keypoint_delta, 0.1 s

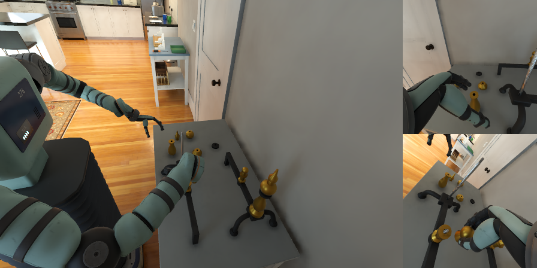R 9 597 445, 0 100 1, 28 0 96, 20, tips 12 21 104, 18 54 105, 3 54 105. L -197 601 716, 47 77 -44, -68 0 -73, 73, tips 13 3 105, 18 -82 106, 3 -82 106. Base. Camera 1552, 4 64 77, 100 -6 0

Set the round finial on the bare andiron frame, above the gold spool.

R483500505502501514494501486t502511497i499492498m500495498 L500500500502500503496500496t500500500i500500500m500500500
